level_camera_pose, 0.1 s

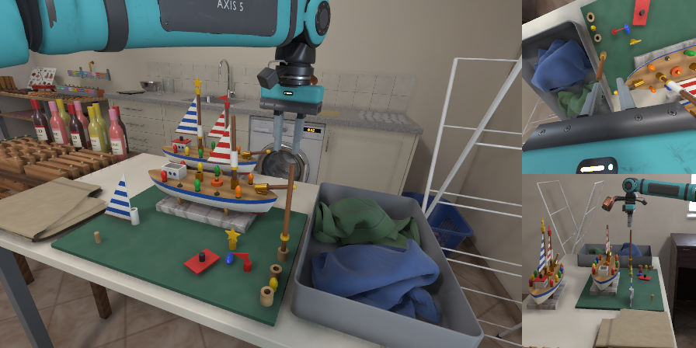R 61 147 492, 0 100 2, -92 -1 39, 28. Base. Camera 443, 2 40 92, 100 -5 0
R515537373500600502408499539028 B500500500

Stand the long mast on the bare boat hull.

R519538370500600500408500538028
